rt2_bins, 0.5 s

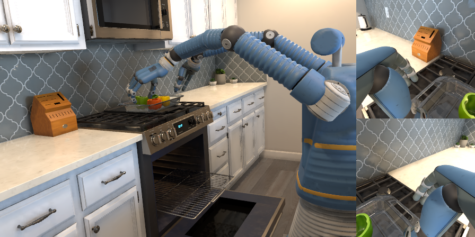R 989 -197 1080, 47 17 -87, 47 -88 8, 83, tips 27 20 198, 37 128 200, 7 129 200, -22 130 194. L 989 195 1081, 47 -17 -87, -47 -88 -8, 84, tips 26 -19 198, 37 -130 200, 7 -129 200, -22 -130 194. Camera -84 1539 1284, 52 -83 -20, -85 -51 -7

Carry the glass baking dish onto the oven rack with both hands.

0 154 128 89 128 128 128 139 128 133 128 128 124 128 128 125 128 128 126 128 154 128 89 128 128 128 139 129 122 128 128 133 128 128 131 128 128 130 128
